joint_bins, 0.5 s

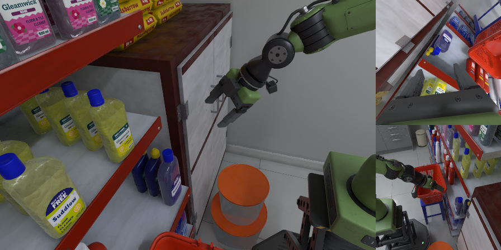R joints 92 9 -8 119 -10 16 -53, -8 -439 451, 4 -60 -80, 66 62 -43, 73. Torso joints 280. Camera 502 -309 816, -72 -32 -61, -35 93 -7

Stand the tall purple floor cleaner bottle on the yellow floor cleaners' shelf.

128 166 129 153 122 29 164 198 128
